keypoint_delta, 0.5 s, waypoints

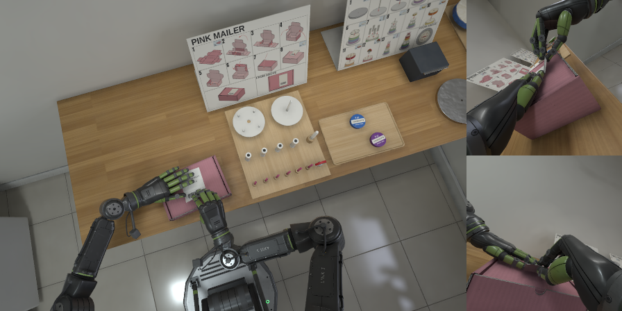R -127 943 76, -51 56 66, -6 -78 62, 1, tips 15 35 124, 21 47 125, 4 54 124, -13 53 120, -27 52 109. L -222 1029 104, 34 92 19, -81 39 -43, 30, tips 55 -104 74, 27 -144 96, 5 -155 100, -18 -146 96, -39 -123 85. Base. Camera 1050, 0 97 22, 100 0 0

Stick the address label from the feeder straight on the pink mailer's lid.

R500495503503526480500472522t500483500i500522501m500514501r500517501l500520500 L503508501503496500481510487t501501501i499504505m499506508r500505505l499499500 B500499500
